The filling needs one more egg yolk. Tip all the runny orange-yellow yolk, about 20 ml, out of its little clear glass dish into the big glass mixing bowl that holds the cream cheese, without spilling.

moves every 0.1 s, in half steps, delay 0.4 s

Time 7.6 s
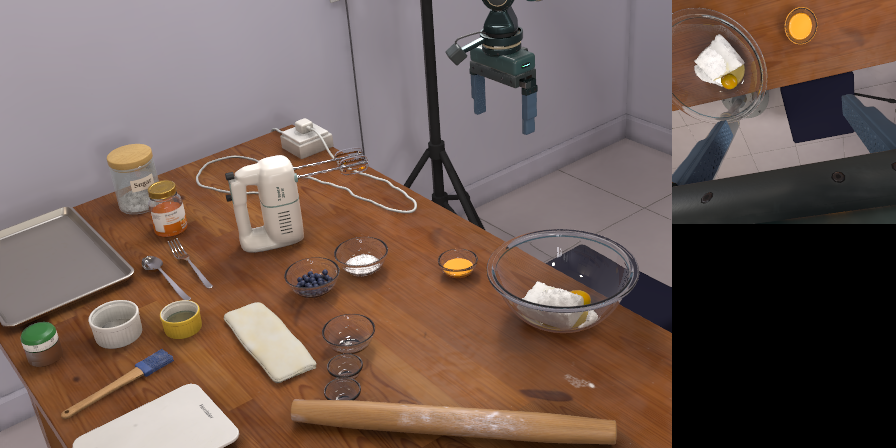C530 R552678627500600500442500582110

hold
R494510501498500503500
R483526503494500508500
R472548504491500513500
R462566505487500518500
R455580507485500521500
R451592506482500524500
R449600505481500526500
R452604502483500527500
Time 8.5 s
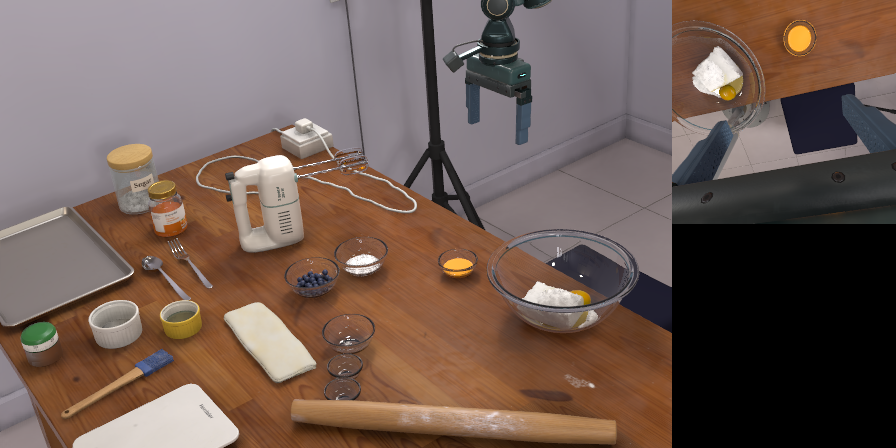C530 R548684628494600496442500581110

R457604501485500524500
R463604500485500521500
R468600499487500518500
R477588498489500515500
R485570497493500512500
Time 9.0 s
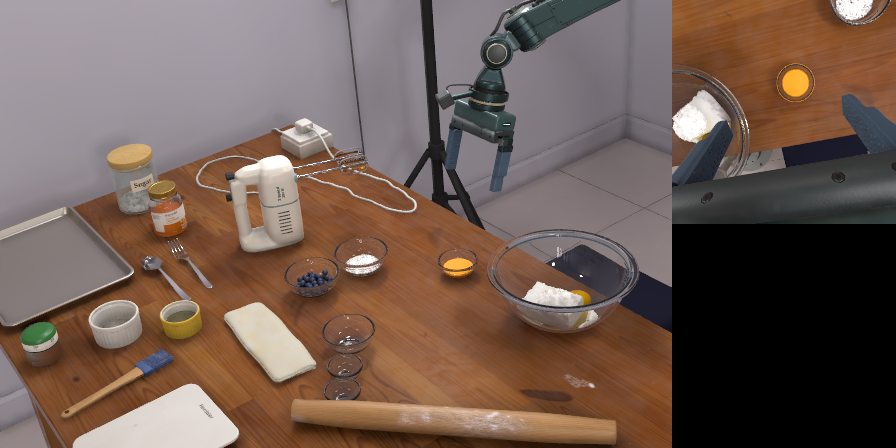C530 R536708629474595482442500581110

R490552497496500509500
R494530498496500505500
R498514499
hold
hold
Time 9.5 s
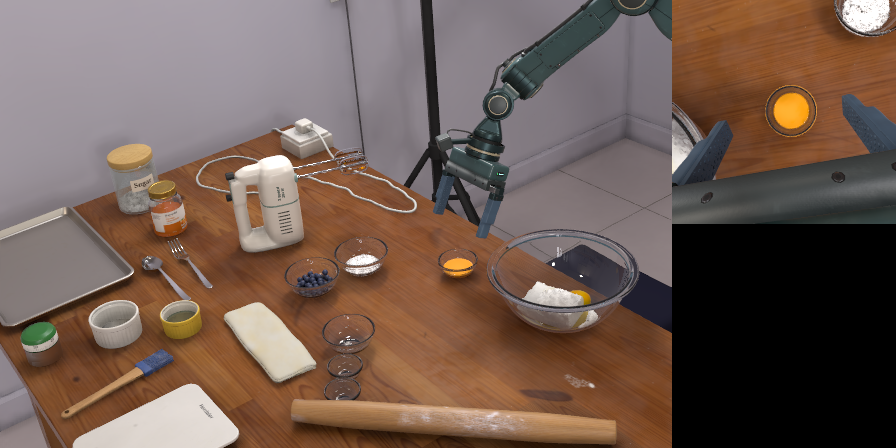C530 R530729628462589473442500581110

hold
R498516499502500501500
R496534499
R492552497
R492556497
R492556497
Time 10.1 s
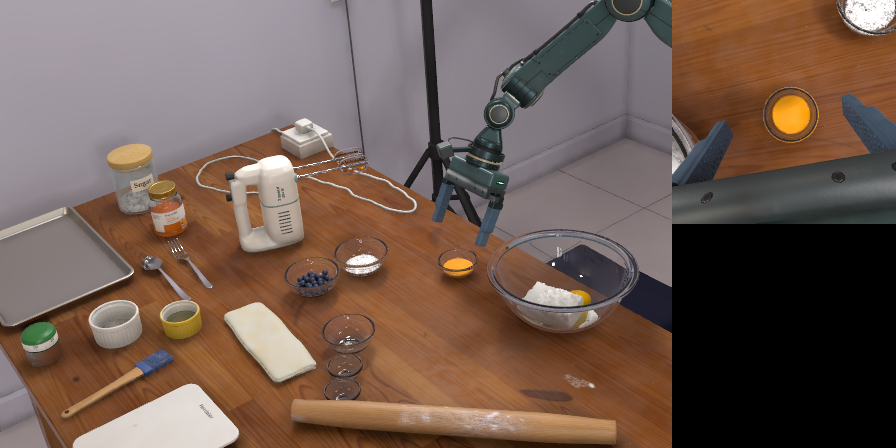C530 R530732628461588472442500581110

R494550498
R494540498
R497530498
R498518499
hold
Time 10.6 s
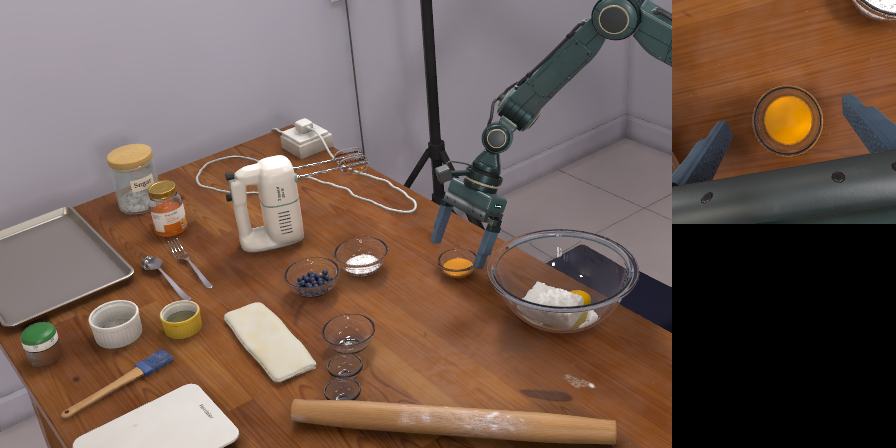C530 R528744627461588472442500581110

hold
R500500500500500500460
R500500500500500500460
R500500500500500500460
hold
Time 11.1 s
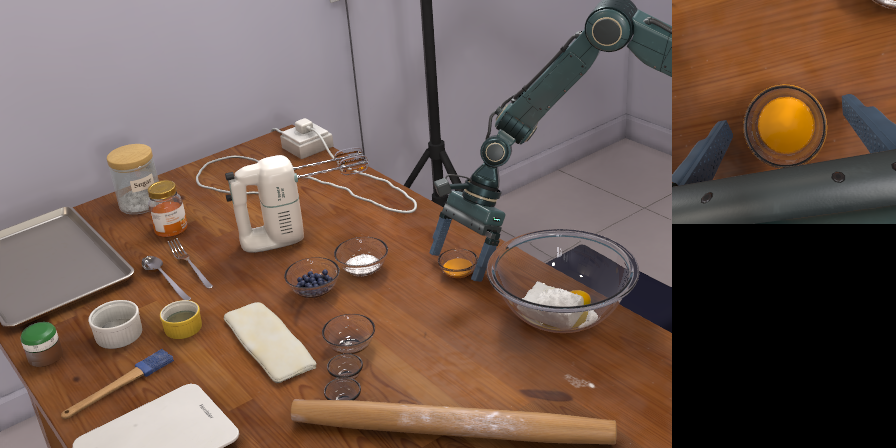C530 R527750627461588473442499581110

R500500500500500500460
R500500500500500500460
R500500500500500500490
R500500500500500500490
R500500500500500500490
hold
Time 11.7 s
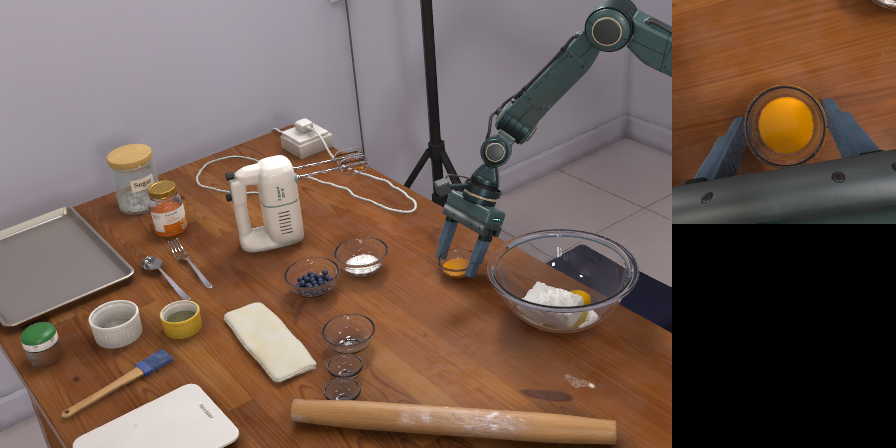C530 R527750627461588473442499581074

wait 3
R500488500
R500476500498502499500
R500458500
R500448500
R500448500
R500456500
R500474500
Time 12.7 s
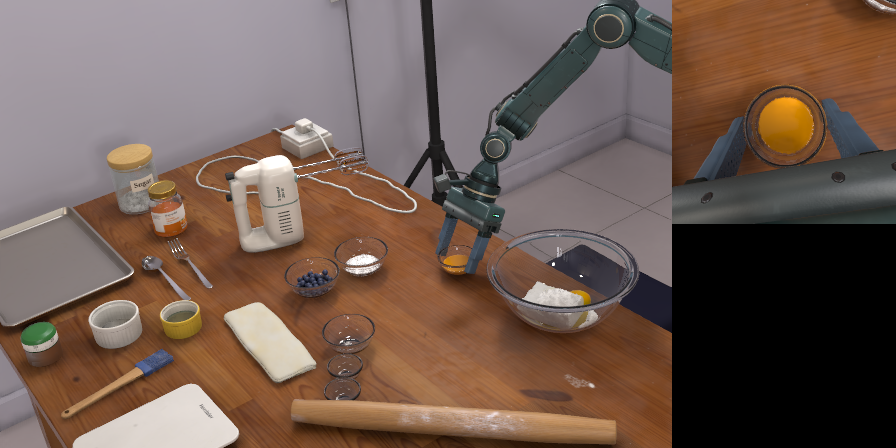C530 R527746627461588472443500582073

hold
hold
hold
R503480500500494500500
R508458496503490500500
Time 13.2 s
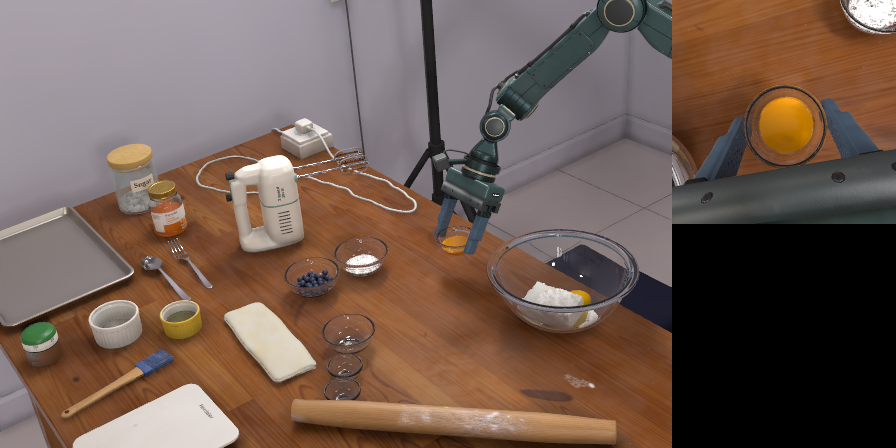C530 R527737627461588472443500582073

R519436491503482500500
R534428480502476497500
R560430469505468494500
R581442457509464491500
R597464449510462490500
R603484447511464491500
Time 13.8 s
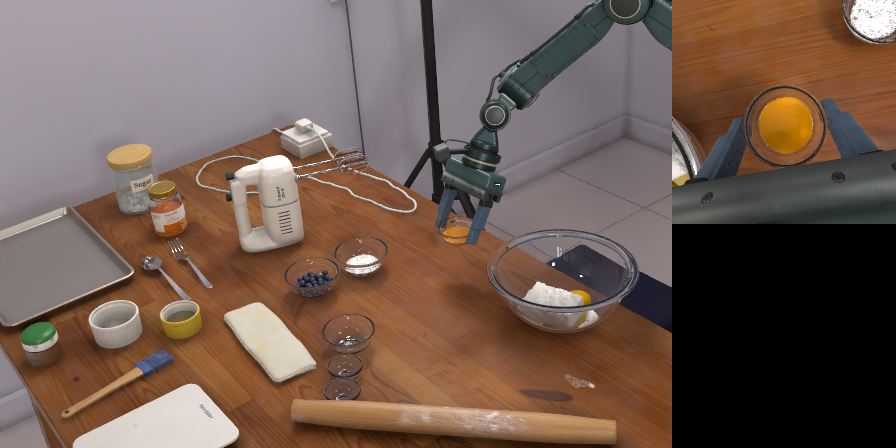C530 R529730626463588471438499578073

R606498446514466491500
R601504450518468489500
R587508459522470486500
R570510465525470486500
R552510473527474487500
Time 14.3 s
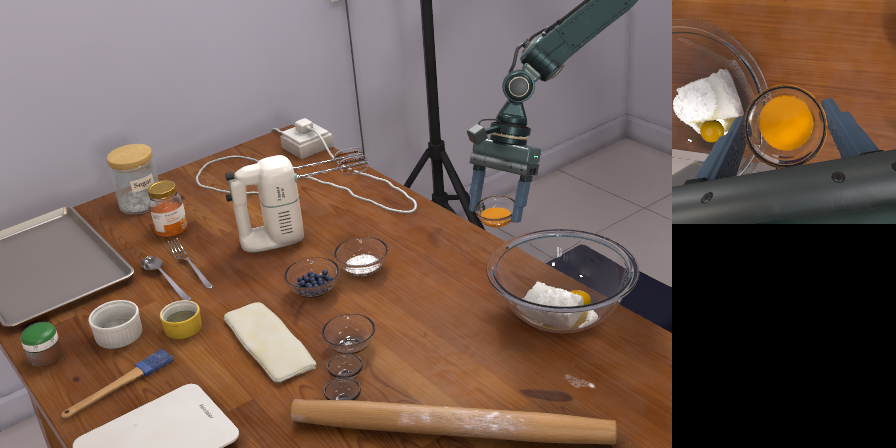C530 R548718616477592468418499557073

R538508478531476488500
R522506486533478489500
R510506493534480490500
R502506497536482491500
R498506499538482493500
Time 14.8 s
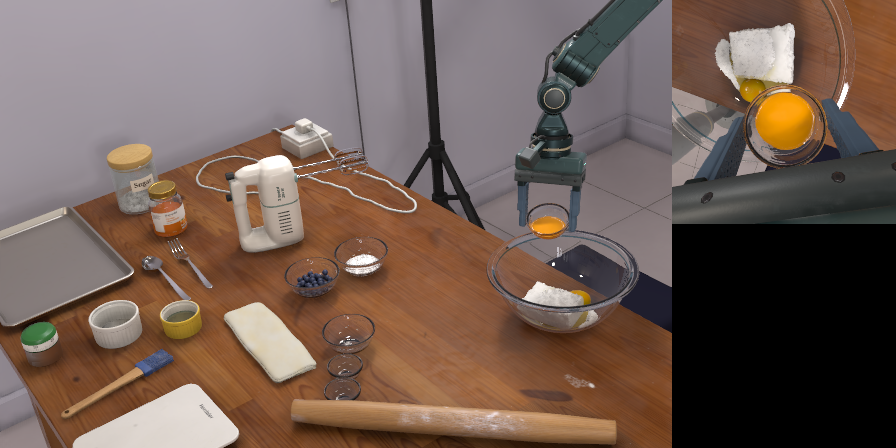C530 R568720606493598482406500534073

R496504499536482494500
R496502499536482494500
R496502499538484495500
R497502498540484497500
R497500498538482498500
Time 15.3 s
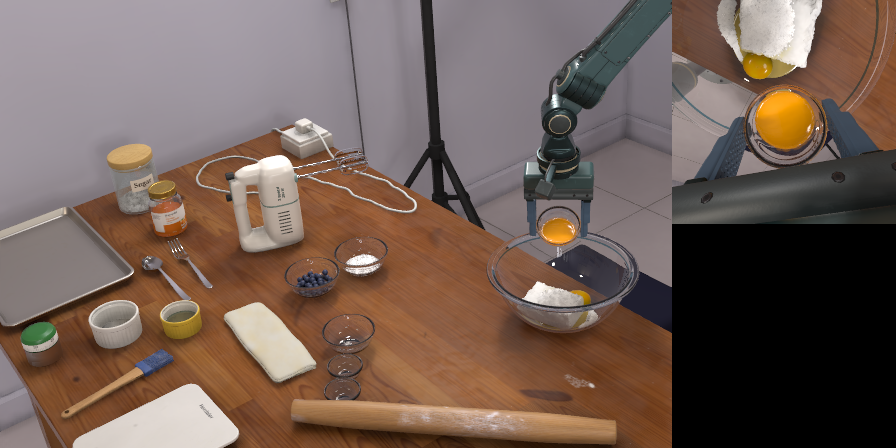C530 R571722604502599512402500518073

R496498495537482500500
R496498495537482500500
R496498495538484503500
R496496495538484503500
R498494493538482503500
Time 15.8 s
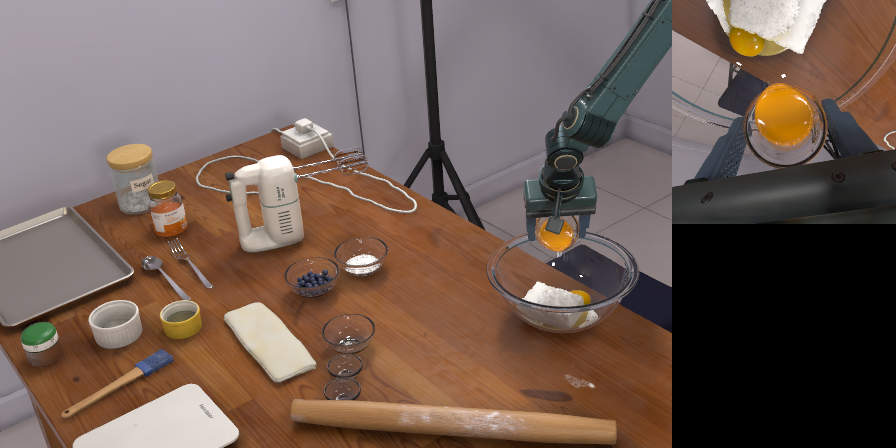C530 R570722604501589545400500501073

R498494493536482504500
R499494492536482504500
R499492492537484507500
R499492492536484509500
R499490492535484510500
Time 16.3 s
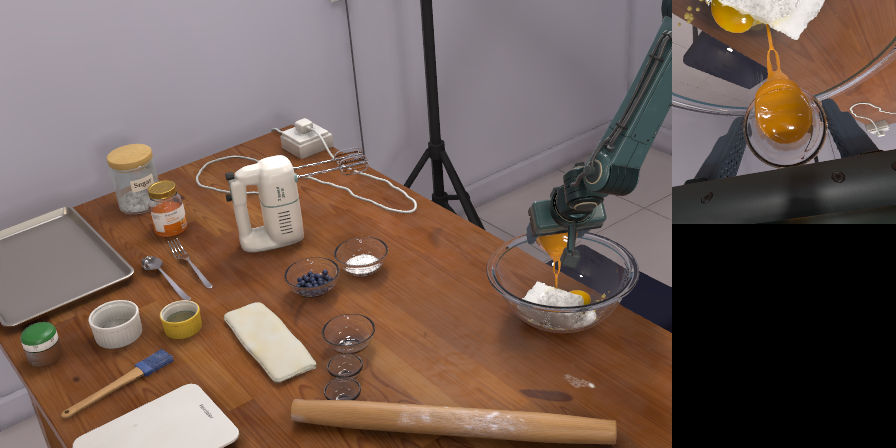C530 R569721603492573568401500488073

R500490493533484509500
R500488493533484509500
R500488493530486510500
R500488490530486510500
R501488491527486510500
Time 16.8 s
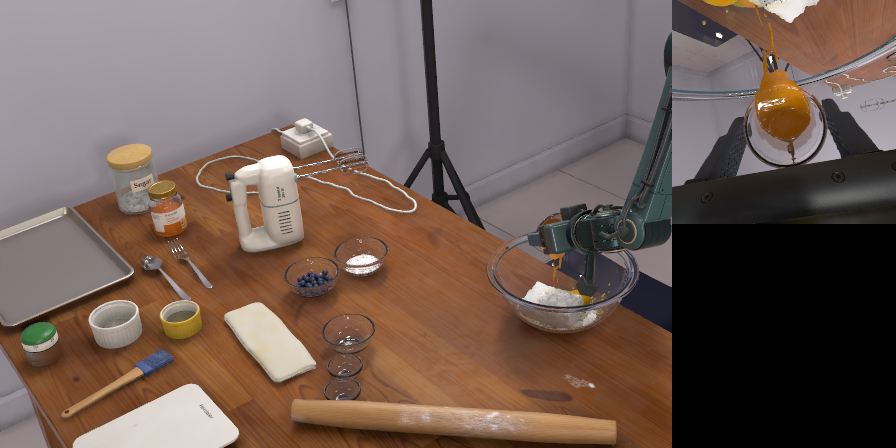C530 R569720601477548585403500474073

R500490493523488509500
R501492496517492507500
hold
hold
hold
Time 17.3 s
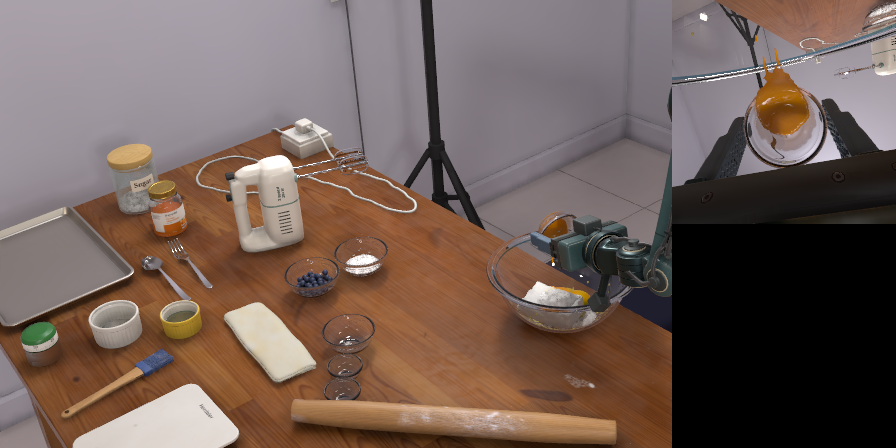C530 R569716598462521590408500461073

hold
hold
hold
hold
hold
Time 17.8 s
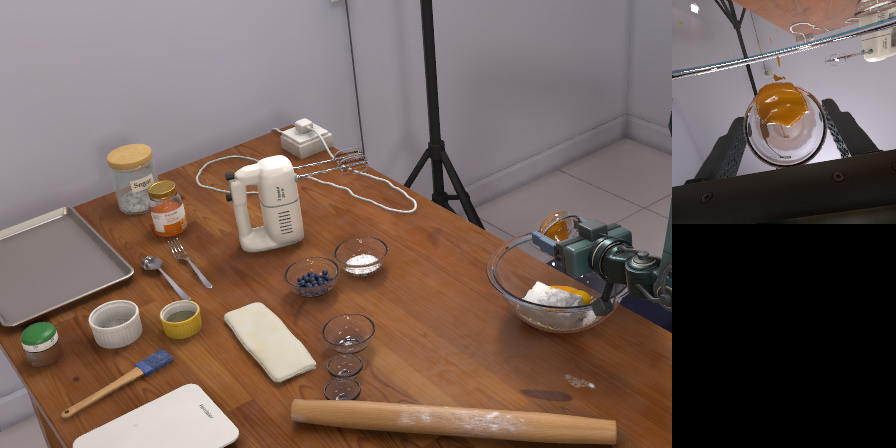C530 R569716598459515590409501459073

hold
hold
hold
hold
hold
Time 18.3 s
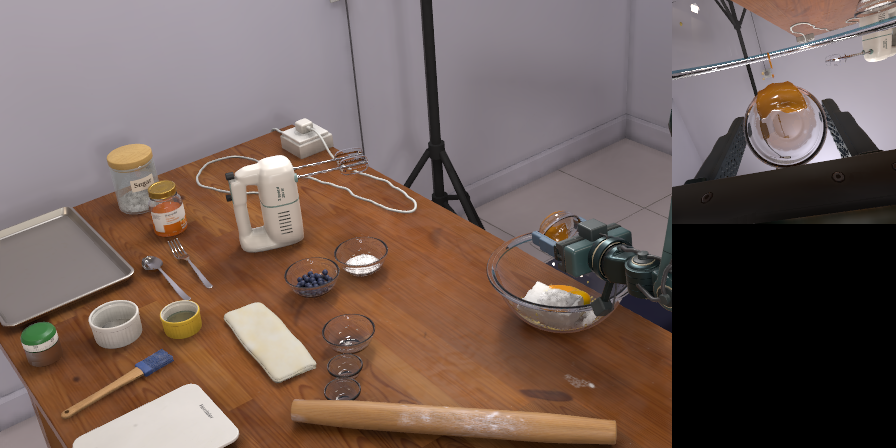C530 R569716598459515590409501459073

hold
hold
hold
hold
hold
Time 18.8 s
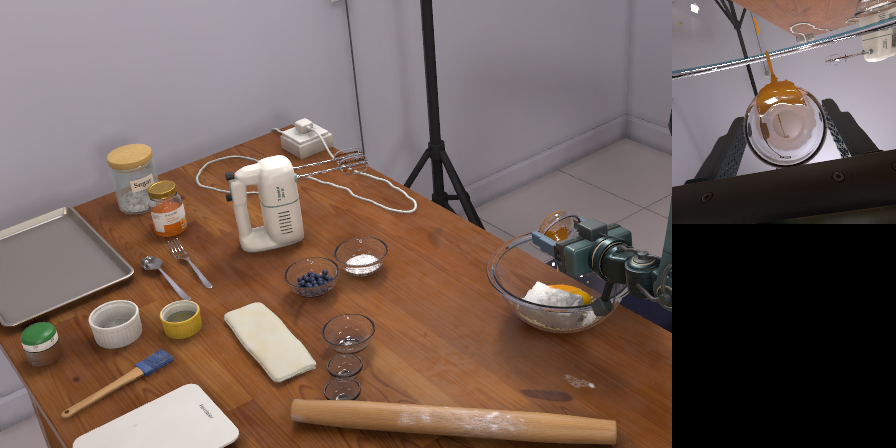C530 R569716598459515590409501459073

hold
hold
hold
hold
hold
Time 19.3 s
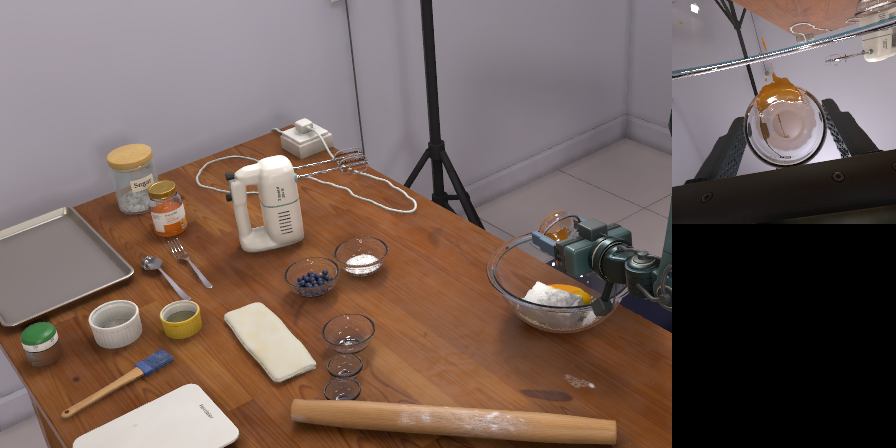C530 R569716598459515590409501459073

hold
hold
hold
hold
hold
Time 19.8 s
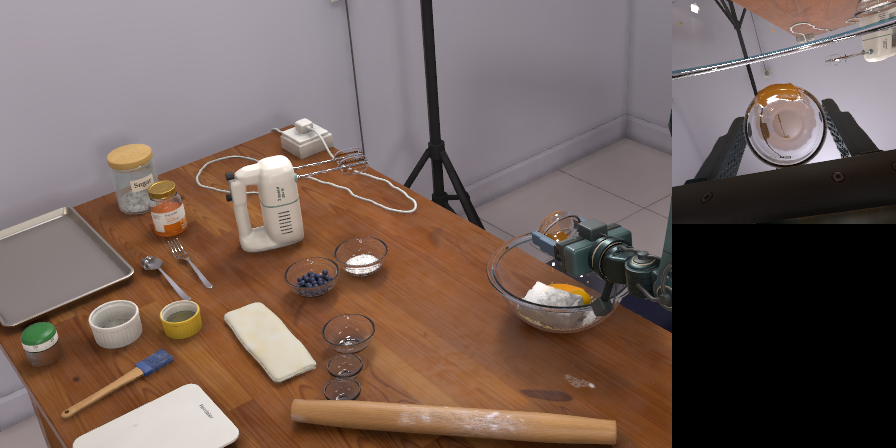C530 R569716598459515590409501459073

hold
hold
hold
hold
hold
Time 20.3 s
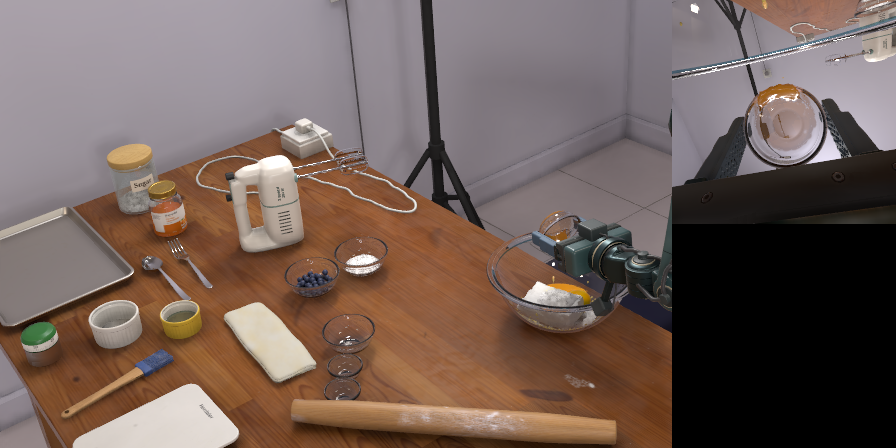C530 R569716598459515590409501459073

hold
hold
hold
hold
hold
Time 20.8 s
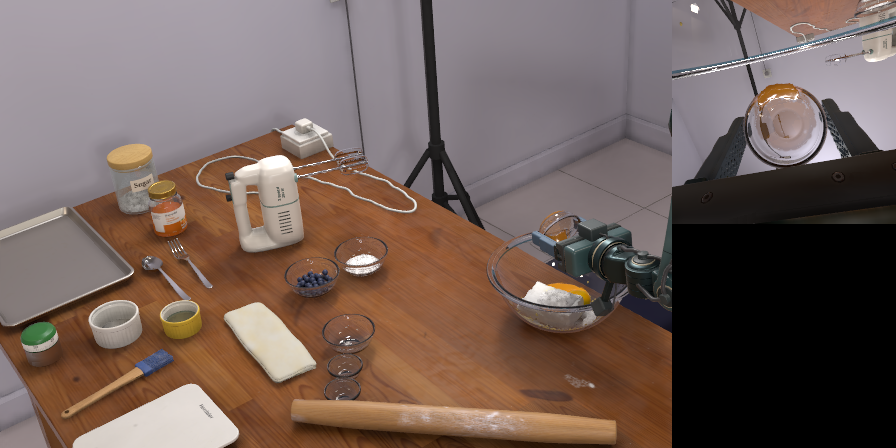C530 R569716598459515590409501459073

hold
R500502503494502498500
R499504504488506496500
R500508507480510493500
R500510507476512492500
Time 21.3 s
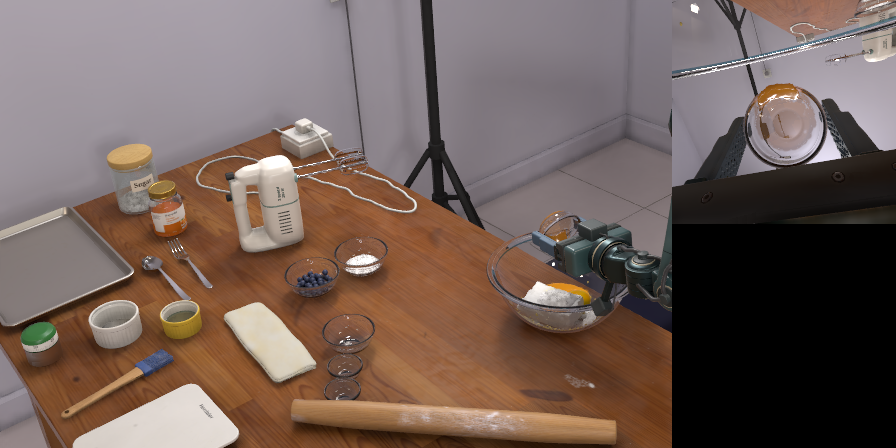C530 R569716598459515590409501459073

R500510507473514490500
R500510507473514490500
R500510507473514490500
R500510507471514492500
R500508507469514492500
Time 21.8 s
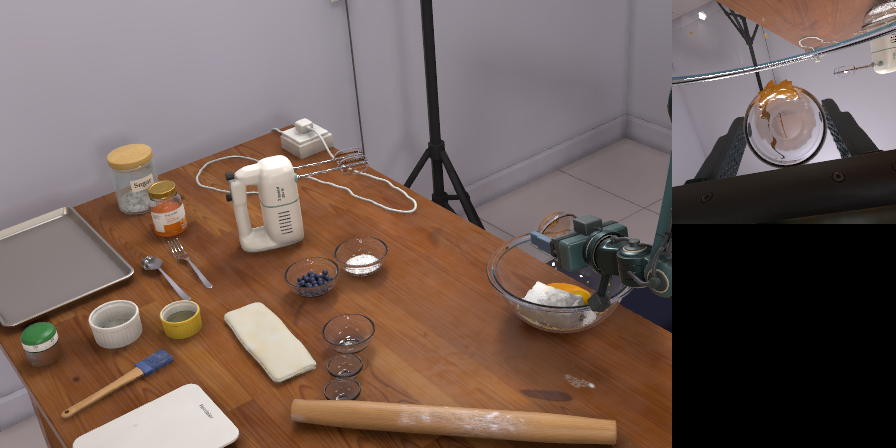C530 R569717599465527590407500464073

R501508506468514494500
R502508507468516494500
R502508507468516494500
R501506508465516494500
R502504507465516494500
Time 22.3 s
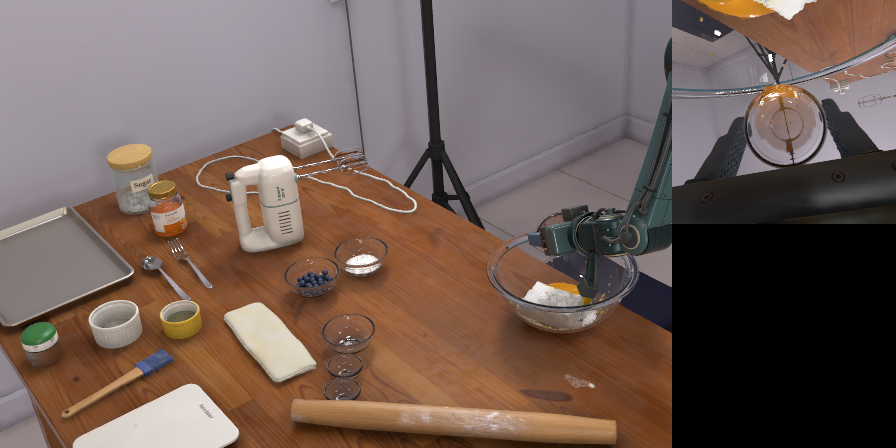C530 R569720601479550584403500475073

R502502507465516497500
R502500507465516497500
R502500507464518499500
R504500505463518500500
R505498504463518500500
